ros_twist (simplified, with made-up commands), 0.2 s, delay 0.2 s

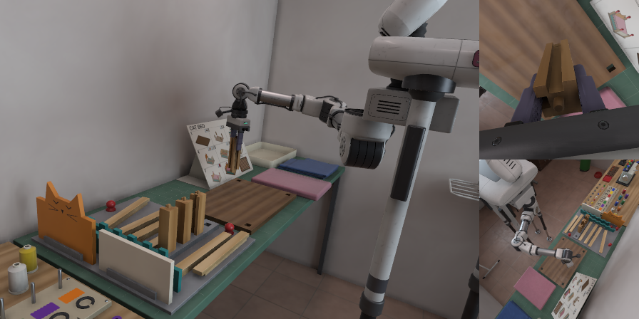R 756 -197 982, 0 1 -100, 87 -49 -1, 36. Base. Camera 96 1020 1318, 45 -85 -27, -87 -49 10

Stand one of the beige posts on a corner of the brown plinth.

twist: {linear: {x: 0.077, y: -0.251, z: -0.054}, angular: {x: -0.02, y: 0.00, z: 0.84}}
gripper: {position: 0.000}
cmd_vel: {linear: {x: 0.000, y: 0.000}, angular: {z: 0.00}}
